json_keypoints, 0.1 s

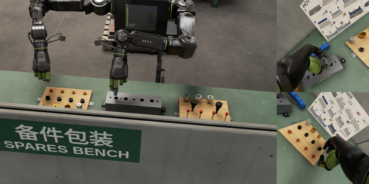R 454 -409 892, 0 0 -100, 96 27 0, 12, tips 17 28 106, 18 66 108, 6 43 74, -10 40 66, -22 39 60. L 506 -81 932, -3 -1 -100, -100 0 3, 22, tips 15 -28 124, 24 -65 125, 6 -65 125, -10 -42 56, -22 -41 51. Base. Camera 1545 74 1869, -73 -3 -68, -8 100 4
{"right": {"points": [454.5, -408.7, 1011.9, 438.8, -413.3, 892.0, 469.3, -404.7, 891.8], "thumb": [17.3, 28.0, 106.3], "index": [17.5, 66.0, 107.8], "middle": [6.2, 43.3, 74.3], "ring": [-9.7, 40.2, 66.4], "little": [-21.5, 39.1, 59.6]}, "left": {"points": [509.3, -79.8, 1052.3, 485.1, -81.2, 933.0, 526.6, -81.0, 931.8], "thumb": [15.0, -28.2, 124.0], "index": [24.2, -64.8, 125.1], "middle": [5.6, -64.7, 124.9], "ring": [-10.0, -42.1, 56.0], "little": [-21.7, -41.4, 50.6]}, "base": [0.0, 0.0, 0.000]}

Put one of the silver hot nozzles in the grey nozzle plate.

{"right": {"points": [454.3, -408.7, 1011.8, 438.6, -413.3, 891.9, 469.1, -404.8, 891.7], "thumb": [16.8, 28.1, 106.0], "index": [17.1, 66.3, 108.1], "middle": [6.1, 43.8, 74.2], "ring": [-9.7, 40.3, 66.5], "little": [-21.0, 39.1, 59.1]}, "left": {"points": [509.1, -79.0, 1047.7, 492.5, -80.5, 928.2, 519.3, -80.5, 927.4], "thumb": [18.2, -54.2, 114.5], "index": [21.8, -50.1, 120.1], "middle": [5.4, -51.0, 119.1], "ring": [-10.5, -41.6, 56.6], "little": [-21.0, -40.7, 51.2]}, "base": [-0.2, -0.2, 0.000]}
